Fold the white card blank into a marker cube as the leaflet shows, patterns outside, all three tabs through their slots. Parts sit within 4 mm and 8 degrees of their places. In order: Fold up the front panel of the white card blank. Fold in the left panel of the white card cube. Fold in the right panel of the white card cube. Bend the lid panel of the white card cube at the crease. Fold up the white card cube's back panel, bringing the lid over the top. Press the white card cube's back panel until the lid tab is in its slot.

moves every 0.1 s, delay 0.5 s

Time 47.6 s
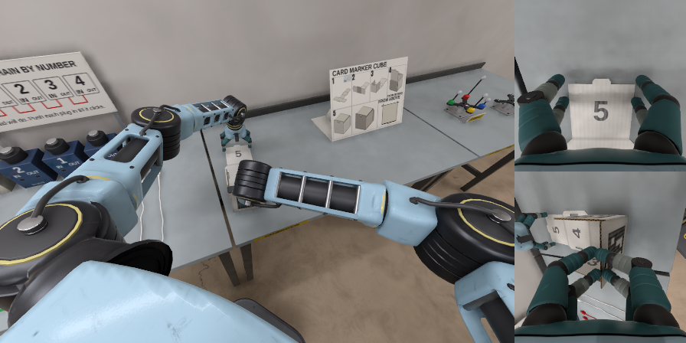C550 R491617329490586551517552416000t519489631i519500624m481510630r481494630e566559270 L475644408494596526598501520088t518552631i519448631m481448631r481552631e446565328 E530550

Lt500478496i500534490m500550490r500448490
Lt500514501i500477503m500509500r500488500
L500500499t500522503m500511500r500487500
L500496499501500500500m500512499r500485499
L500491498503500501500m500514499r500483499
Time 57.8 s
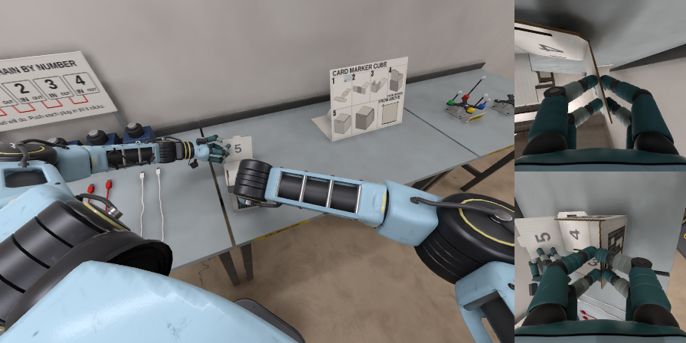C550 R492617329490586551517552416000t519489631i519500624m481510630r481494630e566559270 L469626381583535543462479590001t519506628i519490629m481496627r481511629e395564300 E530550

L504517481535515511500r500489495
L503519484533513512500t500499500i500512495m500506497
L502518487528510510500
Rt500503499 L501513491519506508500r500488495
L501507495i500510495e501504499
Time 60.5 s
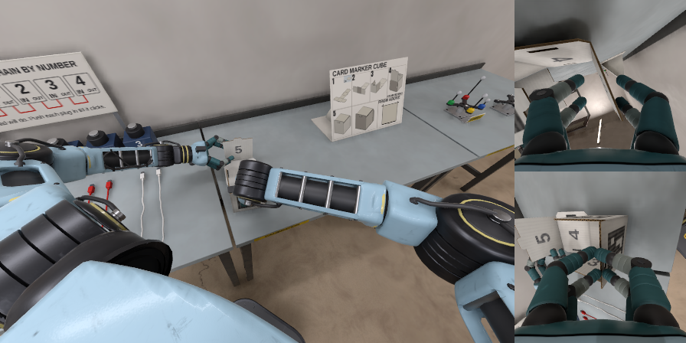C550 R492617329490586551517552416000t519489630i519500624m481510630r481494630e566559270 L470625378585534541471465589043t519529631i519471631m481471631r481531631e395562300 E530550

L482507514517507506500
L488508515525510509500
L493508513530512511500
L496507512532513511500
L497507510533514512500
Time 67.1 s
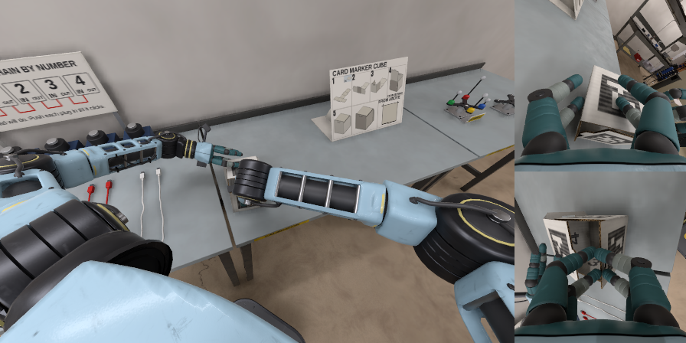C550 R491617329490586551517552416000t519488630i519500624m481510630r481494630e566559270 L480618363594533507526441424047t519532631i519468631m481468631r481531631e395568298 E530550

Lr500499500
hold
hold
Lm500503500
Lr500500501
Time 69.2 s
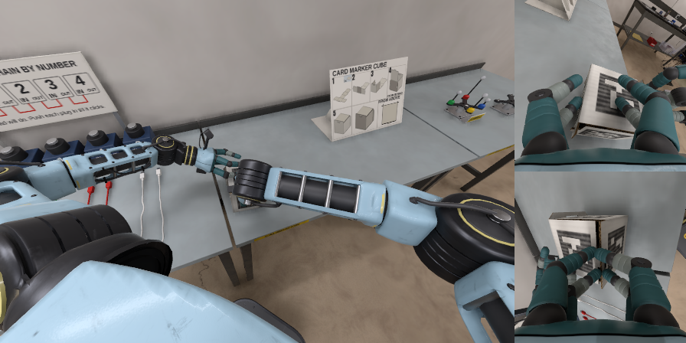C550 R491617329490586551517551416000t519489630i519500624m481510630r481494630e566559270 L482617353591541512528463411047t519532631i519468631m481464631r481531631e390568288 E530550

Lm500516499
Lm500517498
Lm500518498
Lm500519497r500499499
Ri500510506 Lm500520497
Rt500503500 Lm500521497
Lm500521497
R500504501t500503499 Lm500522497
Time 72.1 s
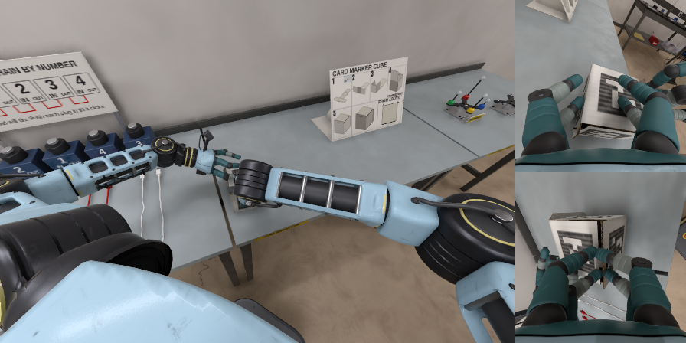C550 R492617328490586550517551416000t519489630i519501624m481513630r481496629e567559270 L482617353590541513529465411047t519532631i519468631m481470631r481536632e390572286 E530550

Ri500510505 Lm500514496r500488498
Lm500513497
Lm500512497r500488498
Lm500511498
Lm500509498
Lm500506499r500492499
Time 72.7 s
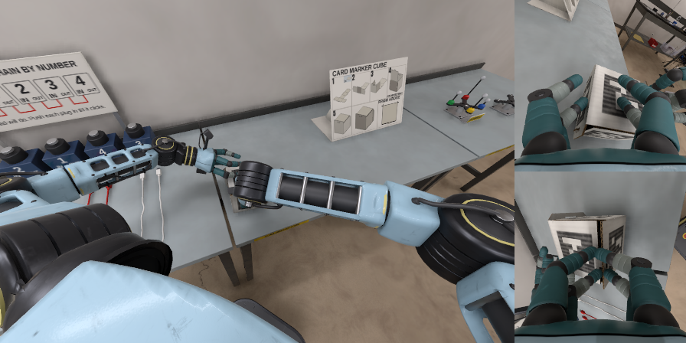C550 R492617328490586550517551416000t519489630i519500624m481513630r481496629e567559270 L482617354590541513529463412047t519532631i519468631m481474630r481534631e390572287 E530550

L500501499m500505499r500493499
L500502500m500504499r500494499
Lm500502500
Rt500502499 L500502500m500501500r500495500
Lm500499500
Ri500511506 Lm500499500r500496500
Lm500498500r500497500
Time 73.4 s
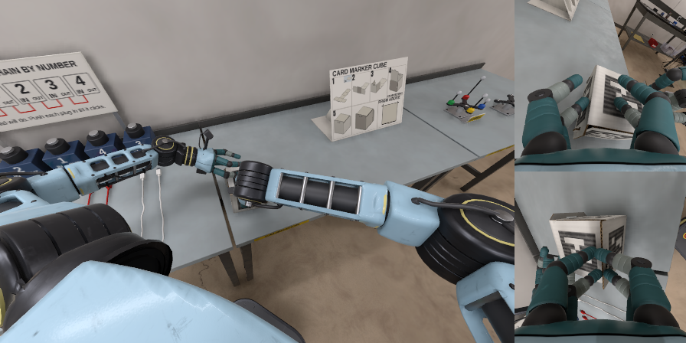C550 R492617328490586550517551416000t519489630i519500624m481512630r481495629e567559270 L482617353590541513529463412047t519532631i519468631m481475630r481529631e390572287 E530550

Lm500498500r500498500
Lm500497500r500499500
Lm500496500r500501500
hold
L500501499r500501500
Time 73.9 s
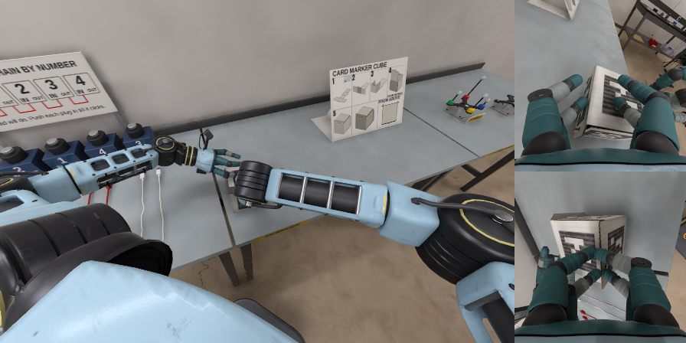C550 R492617328490586551517552416000t519489630i519500624m481511630r481494630e567559270 L482618354590541513529462412047t519532631i519468631m481472631r481528631e390572287 E530550

L500500498501500500500r500502500
L501499495
L501498493r500502500
L501498491501499501500r500503501
L502498491
R500503500 L502498490501500500500
R500504501 L503499490
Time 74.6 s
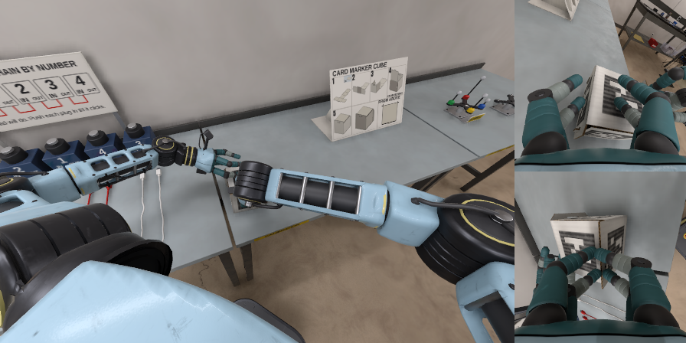C550 R492617328490586551517552416000t519489630i519500624m481511630r481494630e567559270 L482618353590541513529463412047t519532631i519468631m481469631r481529631e390572286 E530550

Rt500502500 L503499489r500501500
L503499491m500506500r500500499
Lm500509500
Rt500502499 L502500495m500512500
Lm500515500
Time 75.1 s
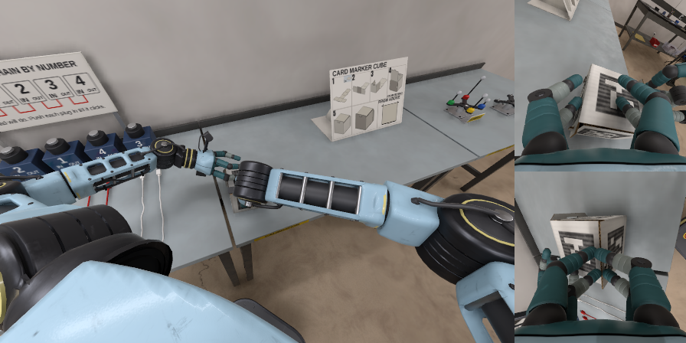C550 R492617328490586550517551416000t519489630i519500624m481511630r481494630e566559270 L482617350590541514530464412047t519532631i519468631m481463631r481532632e389572284 E530550

Lm500517499
Lm500518499
Lm500519499
Lm500520498
Lm500521498
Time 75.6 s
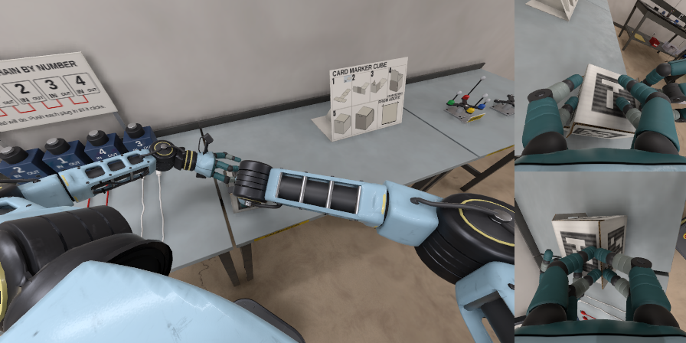C550 R492617329490586550517551416000t519489631i519500624m481511630r481494630e566559270 L483617349590541514530465411047t519532631i519468631m481460631r481532631e389572283 E530550

L501500499t500506500i500494500m500515498r500505500
R500504500 L501499503m500515498
R500504499 L499497508t500511500i500489500m500509499r500511500
L498495512m500507499
L494492515499499500500m500503500
L488488516m500497500r500503500
R501502499t500501500i500512506m500499500r500501500 L481484518m500490500
R501499499t500496500i500516507m500503501r500495501 L475478520m500489500e499495502
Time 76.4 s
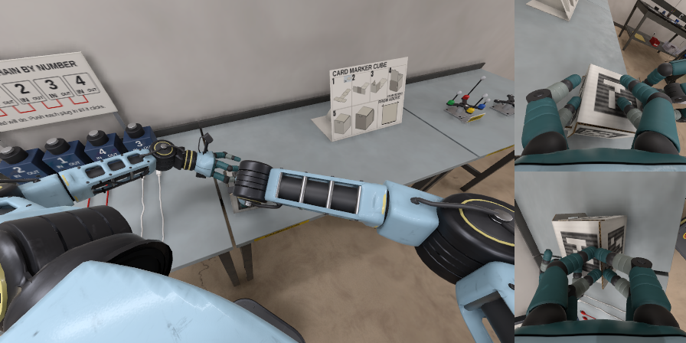C550 R492617329491586550517551416000t519489631i519500624m481511630r481495630e567559270 L482617350590541514530465411057t519537631i519464631m481464631r481536631e389572284 E530550

R501496499t500491500i500521507m500508501r500488501 L471475522m500491500e499494503
R501494498t500489500i500522507m500509501r500486501 L470473523e499493504
R501492497t500490501i500526507m500510501r500486501 L471474523e501493508
R501491495t500485500i500535505m500518500r500482500 L473475522
R502486492t500489500i500536503m500517499r500486500 L476478520
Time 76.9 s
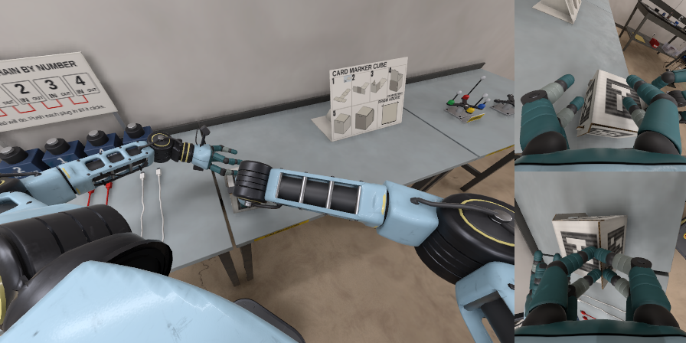C550 R492617329490586551517551416000t519488631i519500624m481511630r481494630e567559270 L478613356590541514530464412070t519543631i519457631m481464631r481543631e389571285 E530550

R503480488i500535502m500513499 L481483516
R506474483i500527500m500506499 L488488510
R511469479i500499500m500498500 L494493505
R515469475t500501500i500488500m500495500
R518472474i500485500m500494500
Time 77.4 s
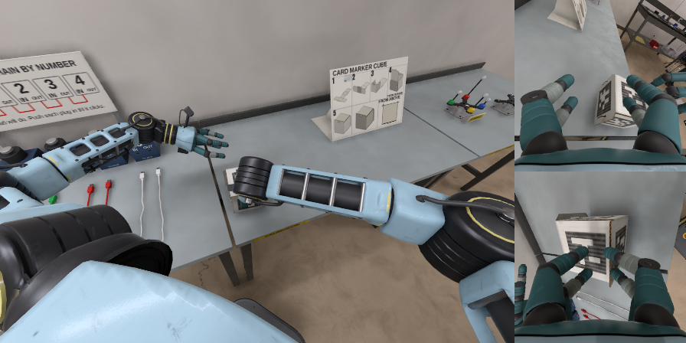C550 R492613328490586550517551416031t519472631i519519629m481530632r481475631e567557270 L466603365590541514531463412071t519543631i519457631m481457631r481543631e389568287 E530550

R518478476i500490500
R515485481
R511490487
R507495492
hold
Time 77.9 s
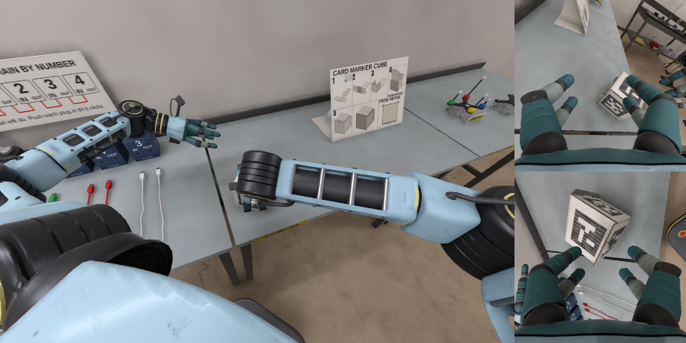C550 R495603321490586551516552416056t519467631i519539631m481535631r481468631e575552268 L462599369590541514530464412071t519543631i519457631m481457631r481543631e390567288 E530550

R502499497
hold
hold
hold
hold
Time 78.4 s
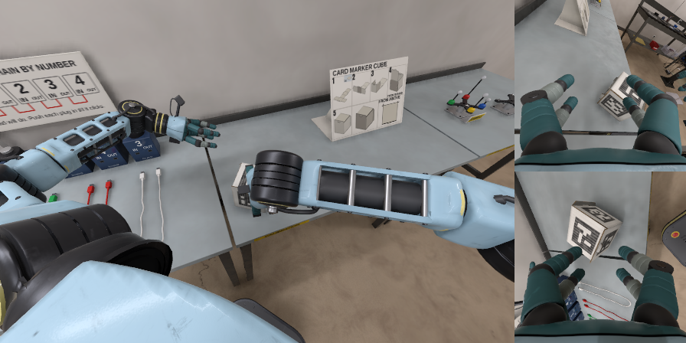C550 R500598315490586551516552416048t519468631i519532631m481532631r481468631e579551266 L462599369590541514531464412071t519543631i519457631m481457631r481543631e390567288 E530550

hold
hold
hold
hold
hold
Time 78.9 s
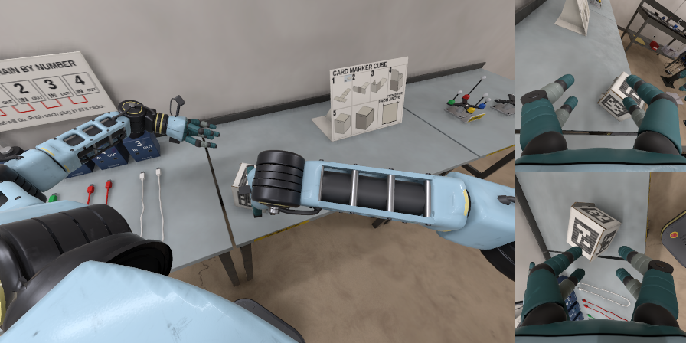C550 R500598315490586550516551416048t519468631i519532631m481532631r481468631e580550266 L462599369590541514531464412071t519543631i519457631m481457631r481543631e390567288 E530550

hold
hold
hold
hold
hold
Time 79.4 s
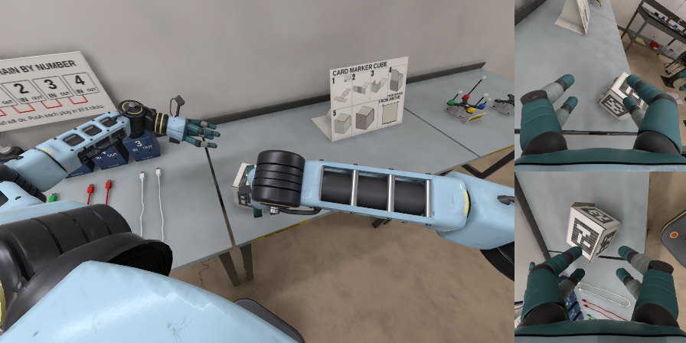C550 R500598315490586550516551416048t519468631i519532631m481532631r481468631e580550266 L462600369590541514531464412071t519543631i519457631m481457631r481543631e390567288 E530550

done
